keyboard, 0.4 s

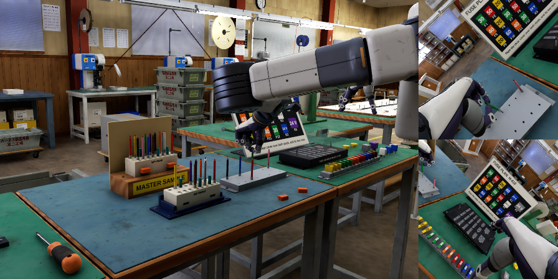R 547 164 1380, 0 100 0, -80 0 59, 96, tips 15 -12 123, 21 106 124, 4 106 125, -13 107 122, -28 104 102. L 140 288 1182, -4 100 8, 47 9 -88, 0, tips 18 -37 105, 19 -53 107, 7 -44 69, -10 -40 62, -21 -39 56. Base. Camera 372, 0 20 98, 100 -2 0

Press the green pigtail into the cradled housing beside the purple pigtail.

L> a27 r57 s32 middle 0 0 -3 ring 0 0 -3 little 0 0 -3
